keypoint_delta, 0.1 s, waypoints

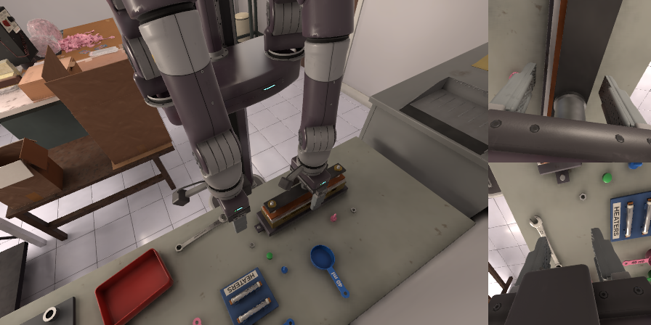R -66 469 239, 0 100 0, 47 0 -88, 55. L 127 551 343, 1 100 1, -47 0 88, 82. Base. Camera 1436, -7 76 65, 100 9 0

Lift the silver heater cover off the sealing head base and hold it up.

R500500499500501500500501500 L501500500497500499499501501 B501500500
